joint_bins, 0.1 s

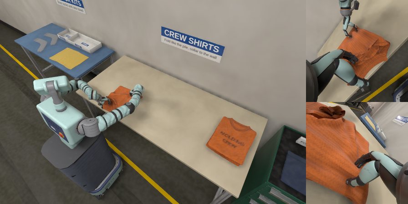R joints 80 30 -77 43 138 -63 -49, 629 -80 26, 1 1 -100, 19 98 1, 47, tips 13 9 105, 18 69 106, 3 67 105. L joints 70 30 -65 128 96 -136 145, 364 9 107, -18 1 -98, -98 8 18, 63, tips 13 -1 104, 18 -78 105, 3 -77 105. Torso joints 229. Base. Camera -166 -923 1317, 51 39 -77, 57 -82 -3

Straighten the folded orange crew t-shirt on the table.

129 131 129 133 127 129 130 148 128 127 128 128 129 128 128 130 128 128 128 128 128 128 128 128 201 128 128 128 128 128 128 128 128 128 128 128 128 128
